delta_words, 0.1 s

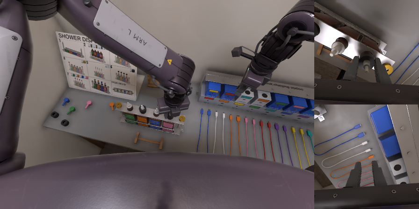R 326 453 313, 0 100 0, 54 0 84, 22. L 56 535 244, 0 100 0, 98 0 20, 31. Base. Camera 679, 0 88 48, 100 0 0

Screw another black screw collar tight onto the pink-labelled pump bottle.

R right 0 tipaway 0 L down 1 cw 1 open 19 B500500500
